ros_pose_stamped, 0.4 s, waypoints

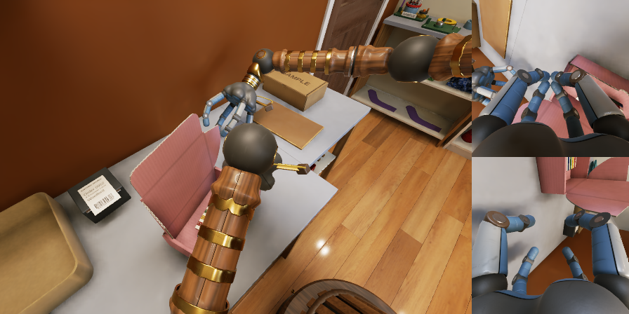R 794 -132 106, -6 85 -53, 68 42 60, 88, tips 0 -54 179, 54 0 179, 0 54 179, -53 0 179. L 593 -61 132, 28 -42 -87, -93 12 -35, 9, tips 0 15 179, 15 0 179, 0 -14 179, -15 0 179. Base. Camera 379 229 623, 44 -46 -77, -73 -68 -1
right_pose: {position: {x: 0.7938, y: -0.1320, z: 0.1062}, orientation: {x: -0.307, y: -0.819, z: -0.441, w: 0.200}}
right_gripper: {position: 0.0881}
right_thumb: {thumb_x: 0.0000, thumb_y: -0.0540, thumb_z: 0.1788}
right_index: {index_x: 0.0538, index_y: 0.0000, index_z: 0.1789}
right_middle: {middle_x: 0.0000, middle_y: 0.0538, middle_z: 0.1792}
right_ring: {ring_x: -0.0534, ring_y: 0.0000, ring_z: 0.1788}
left_pose: {position: {x: 0.5926, y: -0.0609, z: 0.1324}, orientation: {x: 0.612, y: -0.747, z: 0.258, w: 0.025}}
left_gripper: {position: 0.0093}
left_thumb: {thumb_x: 0.0000, thumb_y: 0.0146, thumb_z: 0.1788}
left_index: {index_x: 0.0148, index_y: 0.0001, index_z: 0.1786}
left_middle: {middle_x: 0.0003, middle_y: -0.0144, middle_z: 0.1788}
left_ring: {ring_x: -0.0145, ring_y: -0.0001, ring_z: 0.1787}
base: {forward: 0.0000, left: 0.0000, turn_left: 0.000}

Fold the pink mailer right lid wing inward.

right_pose: {position: {x: 0.8019, y: -0.1178, z: 0.1049}, orientation: {x: -0.277, y: -0.829, z: -0.434, w: 0.217}}
right_gripper: {position: 0.0879}
right_thumb: {thumb_x: 0.0000, thumb_y: -0.0542, thumb_z: 0.1790}
right_index: {index_x: 0.0536, index_y: 0.0000, index_z: 0.1788}
right_middle: {middle_x: 0.0000, middle_y: 0.0537, middle_z: 0.1793}
right_ring: {ring_x: -0.0533, ring_y: 0.0000, ring_z: 0.1787}
left_pose: {position: {x: 0.5912, y: -0.0576, z: 0.1289}, orientation: {x: 0.640, y: -0.723, z: 0.258, w: 0.015}}
left_gripper: {position: 0.0097}
left_thumb: {thumb_x: 0.0000, thumb_y: 0.0147, thumb_z: 0.1789}
left_index: {index_x: 0.0148, index_y: -0.0001, index_z: 0.1793}
left_middle: {middle_x: 0.0004, middle_y: -0.0147, middle_z: 0.1790}
left_ring: {ring_x: -0.0145, ring_y: -0.0002, ring_z: 0.1788}
base: {forward: 0.0002, left: 0.0001, turn_left: 0.000}
